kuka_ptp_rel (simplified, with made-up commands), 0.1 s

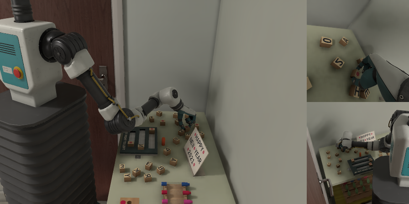R joints 5 30 85 0 -65 36, 441 -507 845, -10 -13 -99, 81 -59 0, 12, tips 15 28 124, 16 66 125, 6 44 74, -10 40 66, -21 39 59. Torso joints 426. Base. Camera -671 -852 1583, 80 39 -46, 45 -89 2

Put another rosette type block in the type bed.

PTP_REL {A1 -0.12, A2 0.18, A3 0.39, A4 0.16, A5 -0.29, A6 0.05}
GRIP(0.0)
SET_thumb({thumb_x 0.0, thumb_y 1.6, thumb_z -0.6})
SET_index({index_x 0.6, index_y -1.5, index_z -0.7})
